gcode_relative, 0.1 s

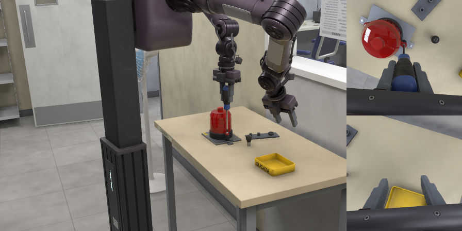R 426 -250 944, 49 13 -86, 25 -97 0, 55. L 381 50 973, -1 0 -100, 23 -97 0, 29. Base. Camera -651 -1378 1476, 45 84 -31, 87 -49 -5

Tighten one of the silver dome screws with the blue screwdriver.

T2 G91 G1 X-0.3 Y-0.3 Z-0.1 A0.1 B0.0 C-12.2 S0.0
